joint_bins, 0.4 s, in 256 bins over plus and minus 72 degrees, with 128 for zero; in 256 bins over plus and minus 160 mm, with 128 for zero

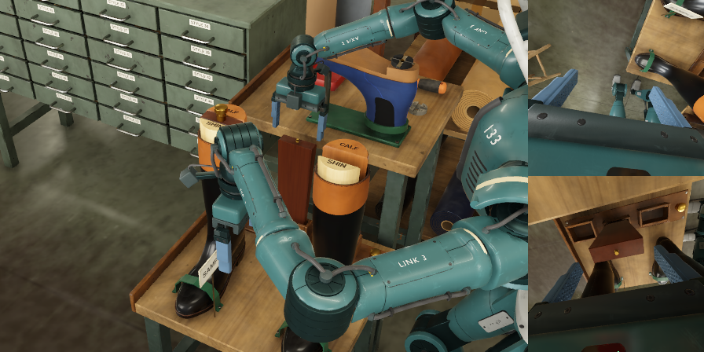R joints 96 37 -121 63 -70 67 -66, 579 -304 841, 1 5 -100, -100 7 -1, 110. L joints 91 50 -83 99 92 -98 49, 475 245 977, 0 0 -100, 0 -100 0, 110. Torso joints 363. Base. Camera 100 1016 1801, 31 -72 -62, -92 -40 1

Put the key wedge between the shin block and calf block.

119 125 128 122 127 121 126 255 128 128 128 128 128 128 128 255 128 128 128 128
